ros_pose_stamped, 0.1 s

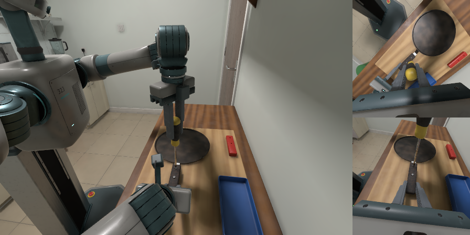R 473 -277 50, 19 68 -71, 96 -26 0, 29. L 496 -196 213, 0 0 -100, 79 62 0, 29. Base. Camera 455 -623 505, 9 87 -49, 99 -12 -2
right_pose: {position: {x: 0.4733, y: -0.2767, z: 0.0498}, orientation: {x: -0.734, y: -0.560, z: -0.305, w: 0.233}}
right_gripper: {position: 0.0295}
left_pose: {position: {x: 0.4956, y: -0.1964, z: 0.2128}, orientation: {x: -0.436, y: -0.900, z: 0.001, w: 0.001}}
left_gripper: {position: 0.0288}
base: {forward: 0.0000, left: 0.0000, turn_left: 0.000}

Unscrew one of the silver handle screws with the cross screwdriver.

right_pose: {position: {x: 0.4734, y: -0.2763, z: 0.0496}, orientation: {x: -0.734, y: -0.561, z: -0.305, w: 0.233}}
right_gripper: {position: 0.0004}
left_pose: {position: {x: 0.4961, y: -0.1967, z: 0.2058}, orientation: {x: -0.509, y: -0.861, z: 0.001, w: 0.002}}
left_gripper: {position: 0.0001}
base: {forward: -0.0001, left: -0.0001, turn_left: 0.000}
